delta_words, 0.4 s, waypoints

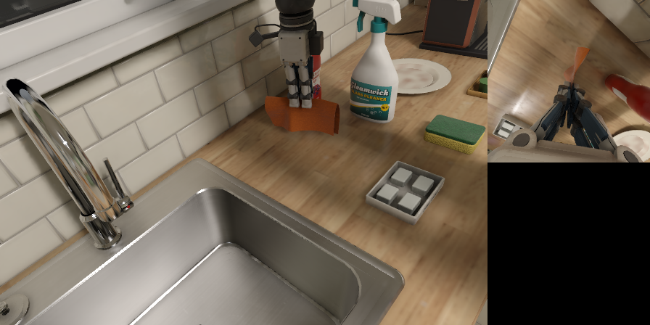R 65 387 665, 0 100 0, 38 0 92, 3. Camera 489, -10 63 77, 99 16 0

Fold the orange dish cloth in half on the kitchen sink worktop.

R left 7 down 15 near 14 tipaway 0 open 3
